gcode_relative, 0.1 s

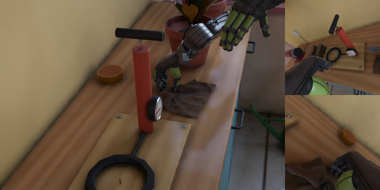R 501 -373 17, -1 0 -100, 72 -70 -1, 25, tips 15 26 125, 21 68 126, 4 65 126, -13 66 122, -28 70 110. L 418 -85 305, 0 0 -100, -100 0 0, 96, tips 15 12 123, 21 -106 124, 4 -106 125, -13 -107 122, -28 -104 102. Camera 910 589 700, -26 -79 -56, -93 35 -6

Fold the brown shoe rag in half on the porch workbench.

T1 G91 G1 X0.9 Y-0.9 Z0.2 A0.0 B0.0 C0.0 S36.4
T1 M100 (thumb) 0.3 1.3 0.7
T1 M100 (ring) 0.3 1.1 -0.3
